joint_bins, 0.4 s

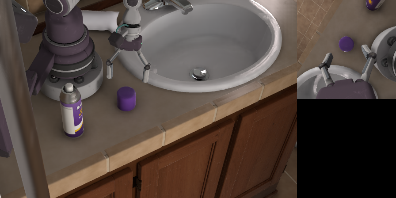R joints 8 21 33 145 34 20 96, 161 -32 78, 5 -36 -93, -99 -12 0, 73. Camera 361 -827 881, -12 67 -73, 97 23 5

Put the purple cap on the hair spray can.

129 174 111 123 137 83 125 180
